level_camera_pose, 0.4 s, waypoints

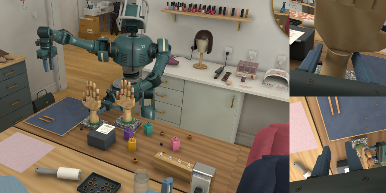R -525 588 1497, 0 100 0, 45 0 89, 29. L -281 857 1497, -46 3 -89, -89 0 46, 58. Base. Camera 960, 1 45 89, 100 -3 0
R369647624500600500545500589029 L430714624454503411411500546058 B500500500

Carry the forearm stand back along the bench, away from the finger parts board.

R369647624499600500544500590029 L430714624455503411411500545032
